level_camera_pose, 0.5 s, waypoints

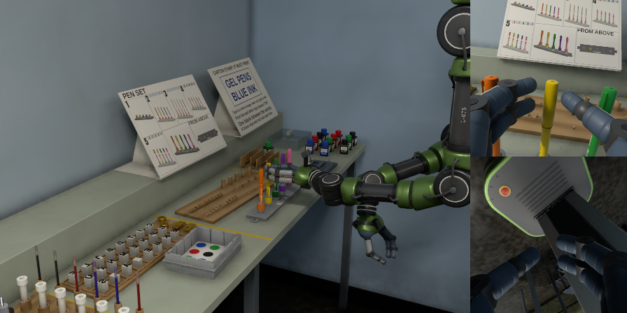R 468 810 1527, 47 86 -16, 77 -32 56, 17, tips 0 -18 145, 12 16 147, -12 16 147. L 112 555 1630, -89 -3 45, 45 -1 89, 25, tips 0 21 145, 12 -20 147, -12 -21 147. Base. Camera 1545, 0 30 95, 100 0 0
R617703632547586484577468556017t500500500i500500500m500500500 L528639657411497545545499589025t500500500i500500500m500500500 B500500500

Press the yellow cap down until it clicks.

Rm500500499 L538631653411497545545499589025t500501500i500499500
